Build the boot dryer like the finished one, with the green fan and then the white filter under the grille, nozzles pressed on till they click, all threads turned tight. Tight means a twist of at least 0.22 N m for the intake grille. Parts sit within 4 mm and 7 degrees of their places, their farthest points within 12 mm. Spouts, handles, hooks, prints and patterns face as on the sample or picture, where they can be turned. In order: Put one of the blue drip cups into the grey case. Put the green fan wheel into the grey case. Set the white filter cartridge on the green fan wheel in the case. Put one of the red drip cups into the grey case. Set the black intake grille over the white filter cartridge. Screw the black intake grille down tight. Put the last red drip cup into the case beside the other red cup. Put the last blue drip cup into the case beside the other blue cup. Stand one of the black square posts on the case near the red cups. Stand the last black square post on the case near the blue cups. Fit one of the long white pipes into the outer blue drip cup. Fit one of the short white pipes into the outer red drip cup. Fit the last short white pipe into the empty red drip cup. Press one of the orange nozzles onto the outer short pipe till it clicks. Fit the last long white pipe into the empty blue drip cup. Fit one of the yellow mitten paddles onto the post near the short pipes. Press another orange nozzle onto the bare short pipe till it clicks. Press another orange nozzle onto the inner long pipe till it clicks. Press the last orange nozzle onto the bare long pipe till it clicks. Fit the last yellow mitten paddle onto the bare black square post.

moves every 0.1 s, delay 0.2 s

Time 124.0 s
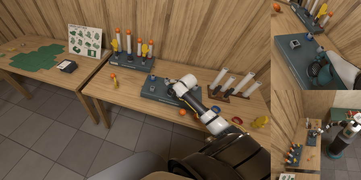C549 R563658384499600499496501600049t515516624i524577625m508583626r490542556l478542551e589613283 E475548

Rt496514498i499492499m499486497
Rt489513498i499490499m500487497
R498497498t487513498
Rt486513498i500490499m501487497
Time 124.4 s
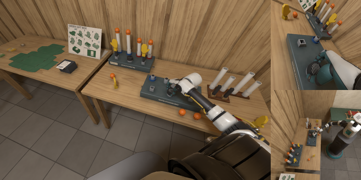C549 R563658384498600500467500594048t525517624i523579625m505581625r490543556l478542551e594607284 E475548

hold
R502498499t488514497i500492499
Rt491513498i500493499
R503498499500500500500t494506499i500497499m501494499
R503499499t500499500i500501500m500501500
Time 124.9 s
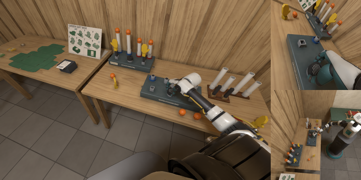C549 R563658384498600499468500595047t522516625i524577626m505581625r489543556l478542551e594607284 E475548

Rt500498500i500502500m500502500
R503499499501498499500t500496500i499504500m500504500
Rt497490500i499509500m500508500r500499502l500499502
Rt495491500i499509500m501508500r500499503l501498503
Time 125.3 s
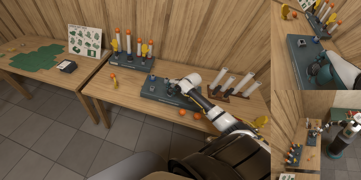C549 R563658384498600500468500595053t522514625i524581625m505584626r489543556l478542551e594607284 E475548

Rt495494500i500506500m501503500r500498507l501498506
Rt496499500i501501500m501498500r500500505l500499503
Rt497500500i501499500r500500503l500500502
Rr500500502l500500502
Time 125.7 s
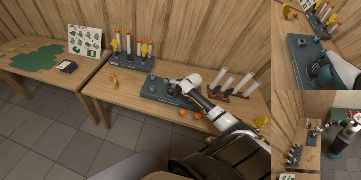C549 R564658384499600500467500594068t517506625i523589626m506590626r490541562l478540556e594607284 E475548

Ri500499500r500500502
R499498501r500500502
Rr500500502l501500502
hold
hold
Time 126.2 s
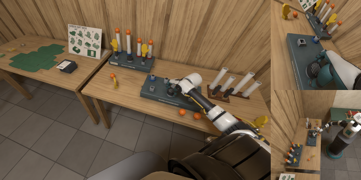C549 R564658385499600500467500594067t515506625i524588626m506588626r490541565l478540558e594607284 E475548

R499488500r500499501
R499478500
R499470500l500499500
R499473499
R499481499
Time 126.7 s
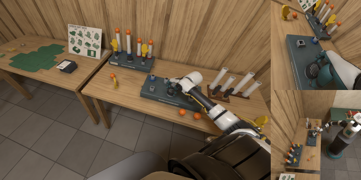C549 R564654385499600500467499594067t515506625i524588626m506588626r490540566l479540559e597603285 E475548

hold
hold
hold
B500498498
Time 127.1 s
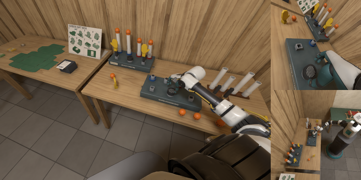C549 R564648385499600500467500594067t515506625i524588626m506588626r490540566l478539559e600599286 E475548

B500491492
B501481483
B501471474
B500463466
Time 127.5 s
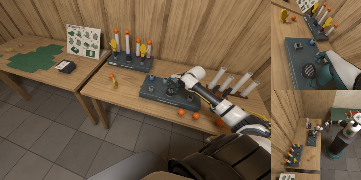C548 R565647385499600500467500594067t515506625i524588626m506588626r490540566l478539559e602599287 E475548

B500458462
B500454458
B500453458
B500455459
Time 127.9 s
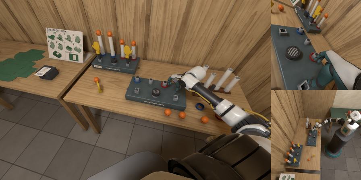C549 R564648385499600500467500594067t515506625i524588626m506588626r490540566l478539559e600599286 E475548

B500460463
B500467469
B500475477
B500485486
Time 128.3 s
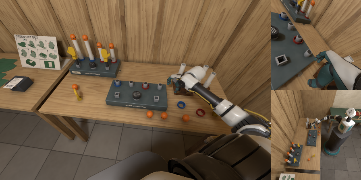C549 R563648384499600500467500594067t515506625i524588626m506588626r490540566l478539559e598599285 E475548

hold
hold
hold
hold
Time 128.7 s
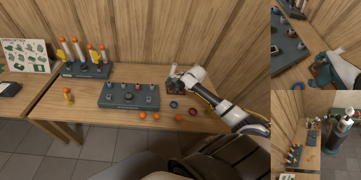C549 R563648384499600500467499594067t515506625i524588626m506588626r490540566l478539559e599599286 E475548

hold
hold
hold
hold
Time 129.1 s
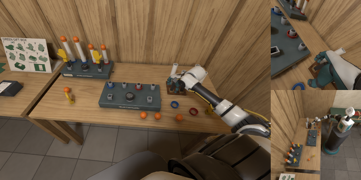C549 R564648385499600500467500594067t515506625i524588626m506588626r490540566l478539559e600599286 E475548

hold
hold
hold
R508503496500493500500t500499500i500502500m500501500
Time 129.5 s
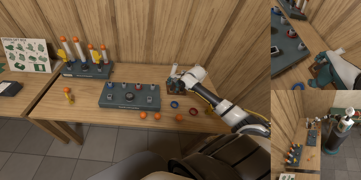C549 R564648385499600500467499594067t515506625i524588626m506588626r490540566l478539559e600599286 E475548

R516507493500486500500
R524510491500480500500
R525509491500479500500t500499500
R526509492500479500500
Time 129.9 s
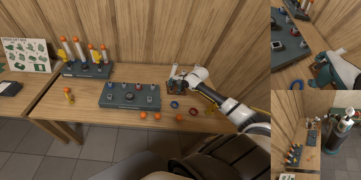C549 R569651383499600500453500588068t515505625i524589626m506589626r490540566l478539559e605591286 E475548

R526508493500480499500
R525509493500480500500
R524508491500479500500
R523508489500479500500
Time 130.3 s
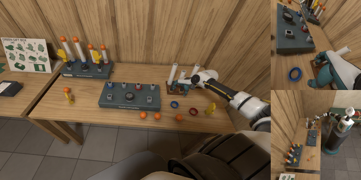C549 R579655380500600499432500573069t515505625i524589626m506589626r490540566l478539559e607585288 E475548

R522508487500479499500
R520509486500479500500
R519509484500479500500
R517509482500479500500
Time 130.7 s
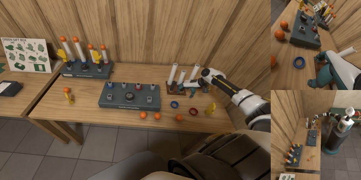C549 R588658376500600500415500552069t515505625i524589626m506589626r490540566l478539559e604587290 E475548

R516510479500479499500
R514510477500479500500
R514510476500480499500
R513510476500480500500
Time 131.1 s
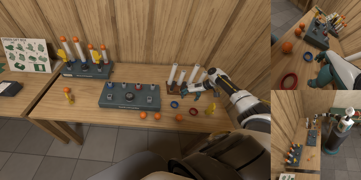C549 R594663369500600500404500527069t515505625i524589626m506589626r490540566l478539559e601590292 E475548

R512511476500479499500
R511512477500479500500
R511513479500481499500
R509511483500484499500
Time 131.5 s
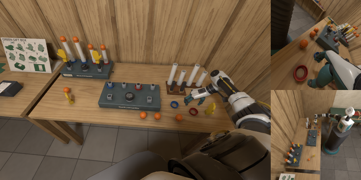C549 R600668361500600500400500500069t515505625i524589626m506589626r490540566l478539559e599592294 E475548

R505508488500488499500
R502504492500493500500
R500501495500497500500
hold
